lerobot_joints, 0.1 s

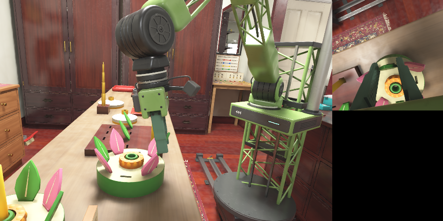R joints -16 49 79 11 60 -134, 923 289 877, -17 13 -98, 59 80 0, 34. Torso joints 562. Base. Camera 1169 643 1077, -55 -79 -25, -83 56 7
{"j1.pos": -15.9, "j2.pos": 48.8, "j3.pos": 79.4, "j4.pos": 11.4, "j5.pos": 59.8, "j6.pos": -134.0, "grip.pos": 33, "t1.pos": 561.7, "forward.pos": 0.0, "left.pos": 0.0, "turn_left.pos": 0.0}

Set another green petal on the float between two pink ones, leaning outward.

{"j1.pos": -16.2, "j2.pos": 49.0, "j3.pos": 79.7, "j4.pos": 10.5, "j5.pos": 58.9, "j6.pos": -133.4, "grip.pos": 33, "t1.pos": 561.6, "forward.pos": 0.0, "left.pos": 0.0, "turn_left.pos": 0.0}
